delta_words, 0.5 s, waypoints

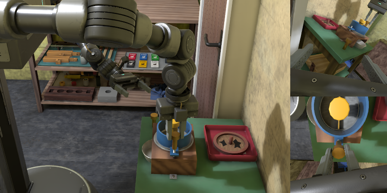R 90 644 832, 0 100 0, 98 0 21, 27. L -30 732 1224, 63 9 -77, -74 -22 -64, 110. Camera 793, 0 52 85, 100 0 0

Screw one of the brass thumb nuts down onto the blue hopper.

R down 12 close 26 L up 1
